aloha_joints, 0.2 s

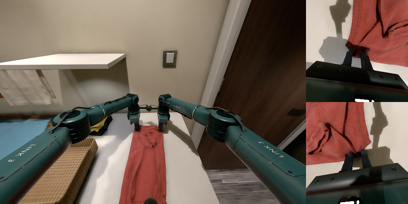R joints 79 4 -91 38 -89 80 -57, 598 -58 15, -5 11 -99, 100 1 -5, 24. L joints 80 6 -94 36 94 -80 -60, 606 90 15, -5 -8 -100, -100 0 5, 23. Torso joints 336. Base. Head -1 31. Camera 117 -2 507, 85 -2 -52, -2 -100 0
[1.400, 0.102, -1.638, 0.635, 1.638, -1.393, -1.049, 0.21, 1.380, 0.068, -1.583, 0.657, -1.547, 1.393, -1.003, 0.22, 0.336, 0.000, 0.000, 0.000, -0.020, 0.548]

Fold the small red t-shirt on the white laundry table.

[1.392, 0.111, -1.637, 0.644, 1.640, -1.391, -1.049, 0.14, 1.371, 0.080, -1.587, 0.681, -1.551, 1.382, -0.990, 0.15, 0.336, 0.000, 0.000, 0.000, -0.020, 0.548]
